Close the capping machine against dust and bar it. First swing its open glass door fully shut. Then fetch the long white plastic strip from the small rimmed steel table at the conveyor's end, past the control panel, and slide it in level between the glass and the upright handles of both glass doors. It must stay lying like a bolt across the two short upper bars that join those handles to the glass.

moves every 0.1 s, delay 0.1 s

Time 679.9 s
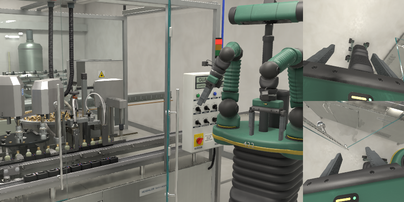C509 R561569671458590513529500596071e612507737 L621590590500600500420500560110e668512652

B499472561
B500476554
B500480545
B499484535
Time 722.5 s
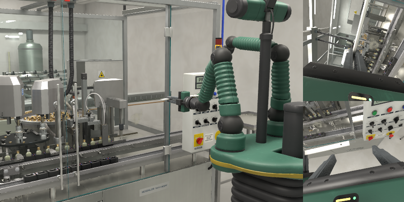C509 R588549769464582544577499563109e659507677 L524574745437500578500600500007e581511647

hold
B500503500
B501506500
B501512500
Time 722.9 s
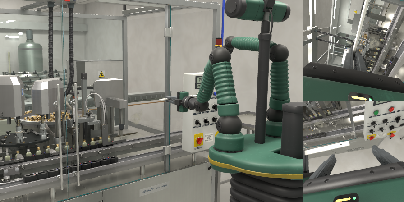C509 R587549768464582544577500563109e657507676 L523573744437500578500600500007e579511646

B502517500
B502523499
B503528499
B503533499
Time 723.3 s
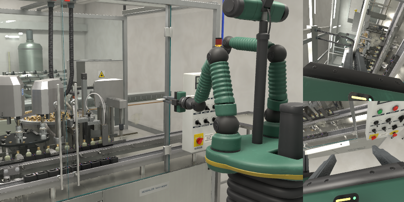C509 R580549763464582544577500563109e649507670 L516574739437500578500600500007e571511641

B504538499
B504542499
B505545499
B505549499
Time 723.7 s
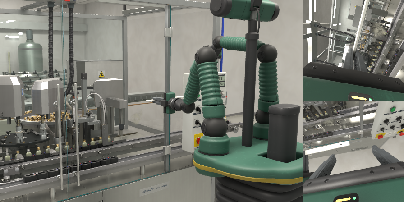C509 R564549753464582544578500563109e633507660 L500574729437500578500600500007e556511631

B505554499
B506558499
B506561499
B506563499
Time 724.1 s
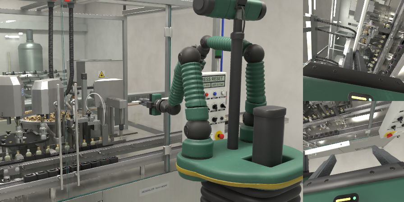C509 R544549739464582544578500563109e612507646 L479574716438500578500600500007e534511617

B507566499
B507568499
B507569499
B507570499
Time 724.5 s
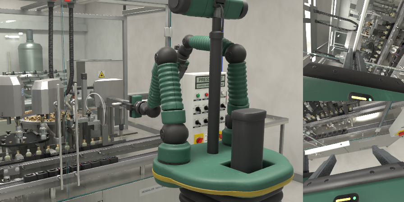C509 R518549723465582544578500563109e587507630 L454574699438500578500600500007e509511601

B508572498
B508573498
B507572499
B507572499
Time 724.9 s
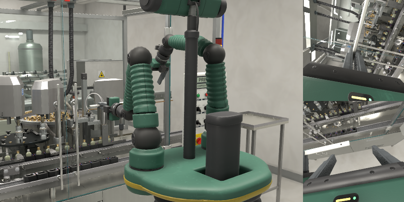C509 R491549706465582545578500562109e560507612 L427574683438500579500600500007e482511584

B507571499
B507570499
B507569498
B507567498
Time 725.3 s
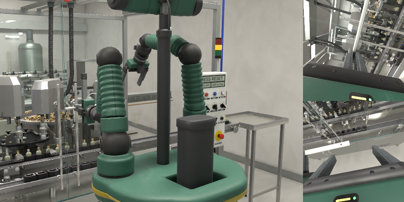C509 R465549689465582545579500562109e533507595 L401574666439500579500600500007e455511567

B507565499
B506562499
B506559499
B506556499
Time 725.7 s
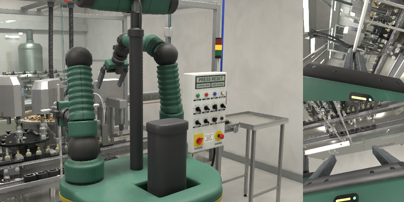C509 R441549674465582545579500562109e510507580 L377574651439500579500600500007e432511552

B505552499
B505548499
B505544499
B504540499
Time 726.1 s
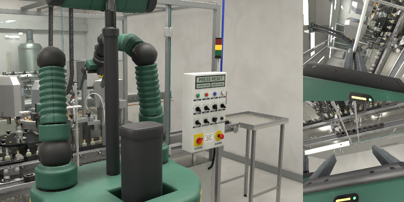C509 R423549662465582545579499561109e491507569 L358574640439500579500600500007e413511541

B503535500
B503530500
B503525499
B502520499
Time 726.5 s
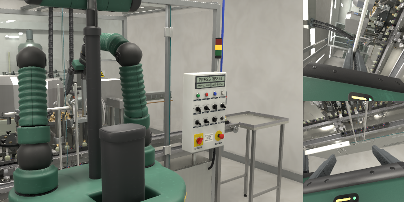C509 R411549655466582545579499561109e479507562 L347574633439500580500600500007e401511534

B501515500
B501510500
hold
hold
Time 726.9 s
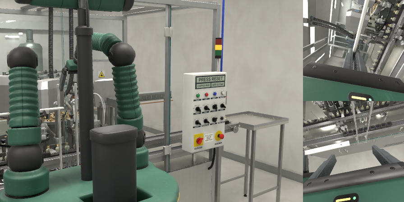C509 R407549653466582545579499561109e475507559 L343574630439500580500600500007e397511532

hold
hold
hold
hold
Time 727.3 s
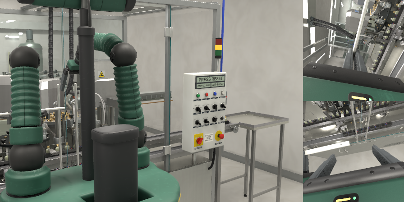C509 R409549654465582545579500561109e476507559 L344574631439500580500600500007e397511532

hold
hold
hold
hold
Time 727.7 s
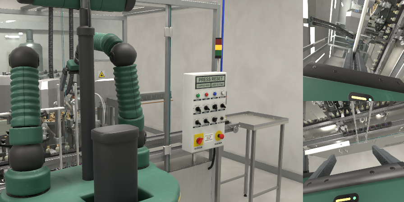C509 R408549653465582545579500561109e476507559 L343574631439500580500600500007e397511531

hold
hold
hold
Le495500499
L498498501
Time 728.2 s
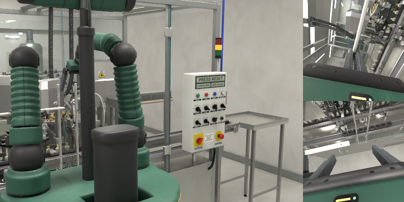C509 R408549653465582545579500561109e476507559 L344574631439500580500600500007e397511531

L485498516
L473497533
L467497542500501500500e479514526
L466497544
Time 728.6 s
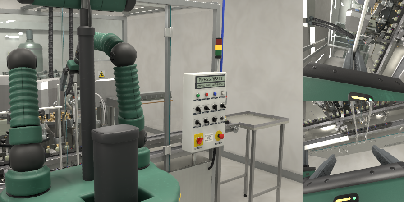C509 R408548653465582545579500561109e476507559 L336573640439500579500600500007e391515539

L465497542
L466496541
L469496539
L473496537
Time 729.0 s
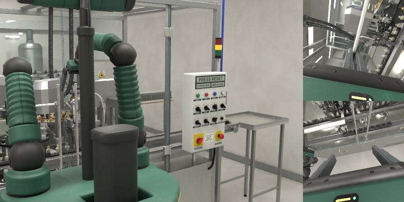C509 R408549653465582545579500561109e476507559 L321573660440500580500600500007e383523551

L480497534500501500500
L489498531
L504498526
L516497522
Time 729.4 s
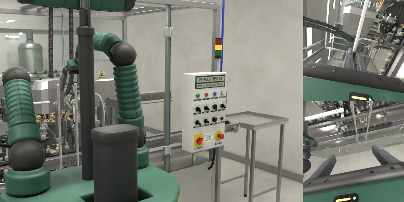C509 R408549653465582545579500561109e476507559 L313573674440500580500600500007e380531559

L525497521
L531498521e510509513
L534497522e511510513
L535498524
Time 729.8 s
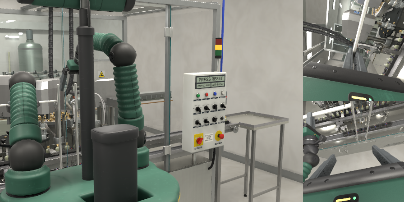C509 R408549653465582545579500561109e476507559 L324572684440500580500600500007e385534564

L537498526
L537498526
L537498525
L538498525e512520516
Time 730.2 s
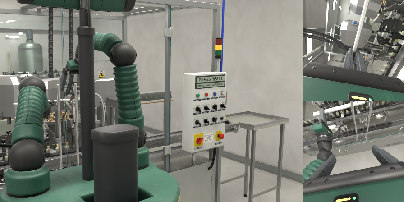C509 R408549653465582545579500561109e476507559 L339572696440500580500600499007e392541571

L538498524e506523516
L535498523e502527515
L531498521e501528514
L525497517e501527513
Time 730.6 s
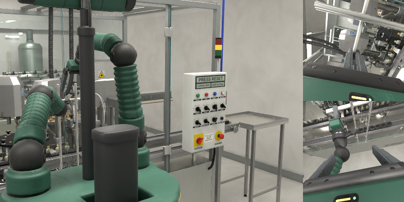C509 R409549653465582545579500561109e476507559 L355573707440501580500600499007e395551577

L517497510e501519508
L509498504e501512505
L504497500e500506502
hold
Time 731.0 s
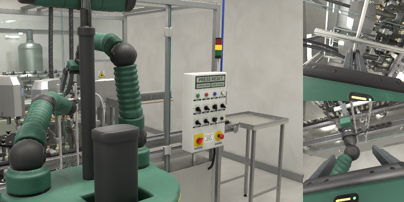C509 R409549654465582545579500561109e476507559 L361572712440500580500600499007e395557580

hold
hold
hold
hold
L499498497
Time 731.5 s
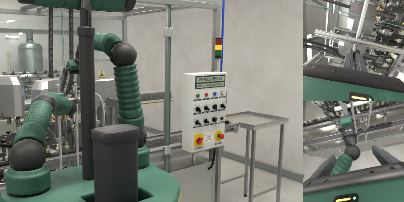C509 R408549654465582545579500561109e476507559 L361572712440500580500600500007e395557580

hold
L499497497
hold
hold
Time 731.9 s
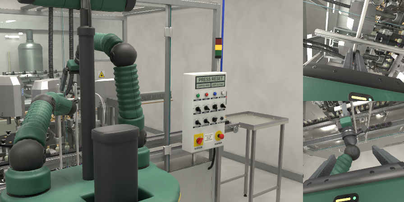C509 R408549653465582545579500561109e476507559 L361572711440500580500600500007e395556580

hold
L501498496
L501498495500500501500
L500500495
L500504496
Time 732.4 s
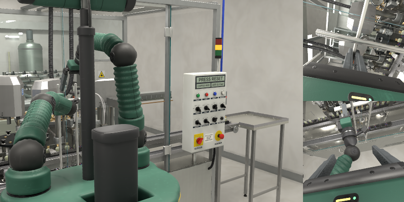C509 R409549653465582545579500561109e476507559 L361572711441500580498600499007e395555579

L500506497
L500505498
L500502498
hold
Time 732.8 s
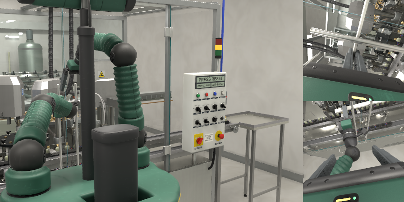C509 R408549654465582545579500561109e476507559 L361575711440500580499600499007e395556580

hold
L500498497500500500523
hold
hold
hold
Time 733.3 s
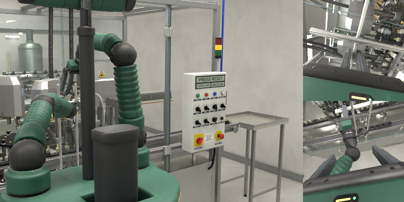C509 R408549653465582545579500561109e476507559 L362575711440500580498600499029e395556580

L501499497
L506499489
L513498480
L518497473
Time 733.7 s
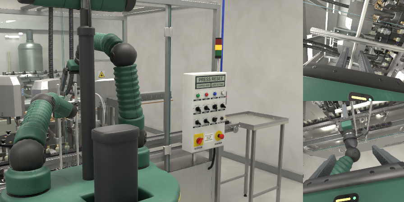C509 R408549654465582545579500561109e476507559 L363576708441500580498600499030e395551577

L521497469
L523498466e501475485
L525499464e501477485
L523499466e501481486
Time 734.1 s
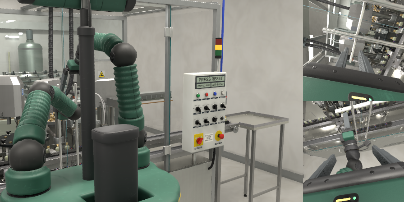C509 R409549653465582545579500561109e476507559 L373575695441500581498600499030e396540571

L521498470e501485489
L516498477
L510498484
L504499492
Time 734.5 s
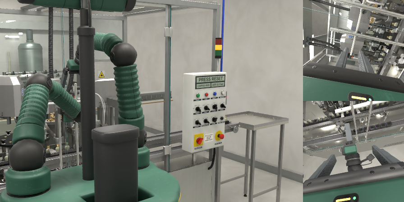C509 R409549653465582545579500561109e476507559 L381575684441500581498600499030e396534567

L501499496
hold
hold
hold
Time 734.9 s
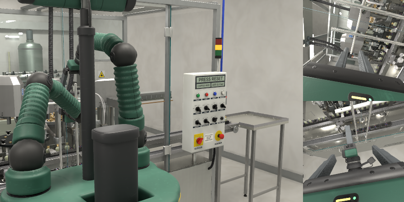C509 R408549654465582545579500561109e476507559 L382575683440500580498600499030e397534567

hold
hold
hold
hold
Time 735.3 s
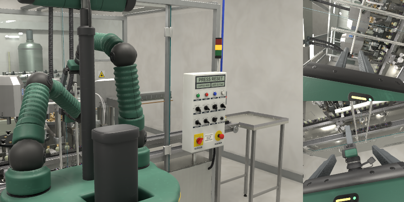C509 R409549653465582545579500561109e476507559 L382575683440500580498600499030e397534567

hold
hold
hold
hold
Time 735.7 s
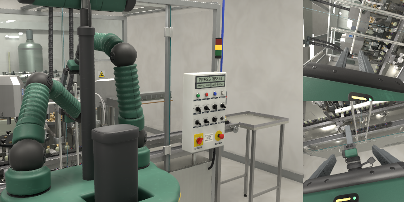C509 R408549653465582545579500561109e476507559 L382575683440500580498600499030e397534567

done
